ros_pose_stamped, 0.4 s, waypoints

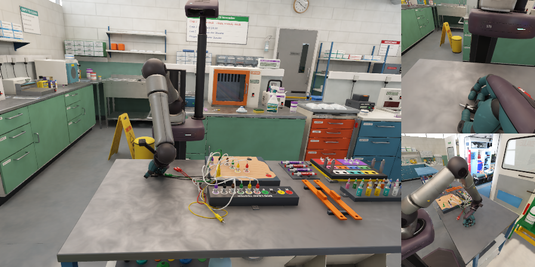R 399 -93 -3, -17 -50 -85, -96 26 3, 11, tips 18 29 106, 18 66 108, 6 43 74, -10 40 66, -21 39 60. Base. Camera 1384 43 506, -95 8 -30, 7 100 5
pose: {position: {x: 0.3993, y: -0.0932, z: -0.0029}, orientation: {x: 0.587, y: -0.761, z: 0.155, w: 0.228}}
gripper: {position: 0.0110}
thumb: {thumb_x: 0.0183, thumb_y: 0.0286, thumb_z: 0.1063}
index: {index_x: 0.0177, index_y: 0.0659, index_z: 0.1079}
middle: {middle_x: 0.0061, middle_y: 0.0433, middle_z: 0.0743}
ring: {ring_x: -0.0103, ring_y: 0.0399, ring_z: 0.0662}
little: {little_x: -0.0213, little_y: 0.0392, little_z: 0.0595}
base: {forward: 0.0000, left: 0.0000, turn_left: 0.000}

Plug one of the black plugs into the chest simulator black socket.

pose: {position: {x: 0.4022, y: -0.0820, z: -0.0059}, orientation: {x: 0.587, y: -0.761, z: 0.155, w: 0.229}}
gripper: {position: 0.0114}
thumb: {thumb_x: 0.0167, thumb_y: 0.0282, thumb_z: 0.1067}
index: {index_x: 0.0175, index_y: 0.0664, index_z: 0.1077}
middle: {middle_x: 0.0061, middle_y: 0.0433, middle_z: 0.0744}
ring: {ring_x: -0.0097, ring_y: 0.0407, ring_z: 0.0657}
little: {little_x: -0.0210, little_y: 0.0393, little_z: 0.0595}
base: {forward: 0.0000, left: -0.0001, turn_left: 0.000}
